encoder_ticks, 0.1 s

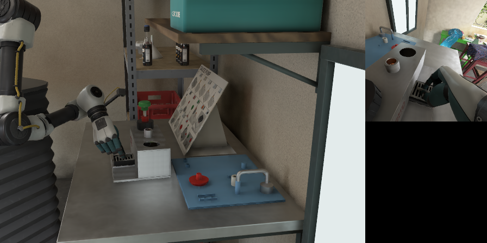R joints -27 12 122 -31 -110 145, 180 -411 44, 28 -32 -90, -76 -65 -1, 0, tips 16 39 123, 16 58 124, 7 44 66, -10 41 59, -22 41 53. Torso joints 394. Base. Camera -728 -1208 517, 81 51 -29, 53 -85 0
1744,2179,3432,1691,796,3699,0,16,39,123,16,58,124,7,44,66,-10,41,59,-22,41,53,394,0,0,2048

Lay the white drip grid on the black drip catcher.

1743,2179,3433,1690,796,3699,0,16,38,123,16,57,124,7,44,67,-10,42,60,-21,40,54,394,0,0,2048
